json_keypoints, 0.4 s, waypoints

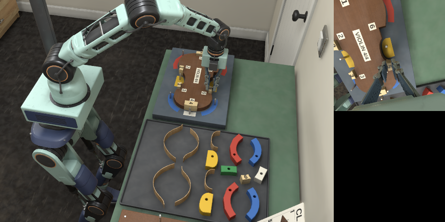R 538 249 78, 0 0 -100, 100 0 0, 16. Base. Camera 578 -859 1150, -14 65 -75, 98 20 0
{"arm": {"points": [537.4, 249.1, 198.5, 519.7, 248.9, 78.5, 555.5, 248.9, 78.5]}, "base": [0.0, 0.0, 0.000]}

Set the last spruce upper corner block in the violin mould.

{"arm": {"points": [537.5, 248.4, 196.5, 512.4, 247.9, 76.4, 563.2, 247.9, 76.6]}}
